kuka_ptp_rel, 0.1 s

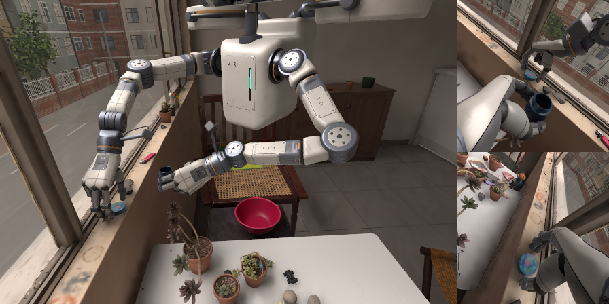R joints 87 20 -110 65 -93 34 -165, 583 -26 220, 0 0 -100, 81 59 0, 56, tips 15 11 124, 24 83 126, 6 83 125, -10 40 66, -22 39 59. L joints 36 50 -75 116 -14 -28 141, 430 -3 236, 16 -87 -47, -98 -18 -1, 40, tips 15 -18 124, 24 -73 125, 7 -74 125, -10 -43 56, -22 -42 51. Torso joints 640. Camera 736 543 618, -65 -62 -45, -68 73 -3

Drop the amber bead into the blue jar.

R: PTP_REL {A1 -0.14, A2 -0.05, A3 -0.01, A4 -0.13, A5 -0.01, A6 -0.10, A7 -0.07}
R: GRIP(56.1)
L: GRIP(25.5)
